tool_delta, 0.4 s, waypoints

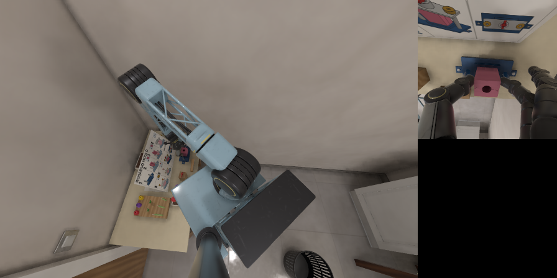R -237 1099 527, 13 99 0, 5 -1 100, 52, tips 0 -39 176, 30 95 176, 0 36 178, -30 95 177. Base. Camera 1182, 0 86 50, 100 0 0

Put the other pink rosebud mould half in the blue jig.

R500500499500498500504t500497500i500500500m500503500r500500500 B500500500
